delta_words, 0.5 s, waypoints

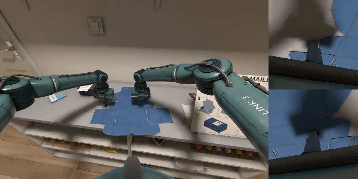R 35 474 451, 0 100 0, 100 0 9, 0. L -180 477 448, -1 100 0, 100 1 -5, 0. Base. Camera 489, 0 62 79, 100 0 0

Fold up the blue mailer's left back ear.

R down 5 away 1 tipaway 0 open 1 L right 13 up 1 near 1 tipaway 10 ccw 1 tipright 1 B500500500
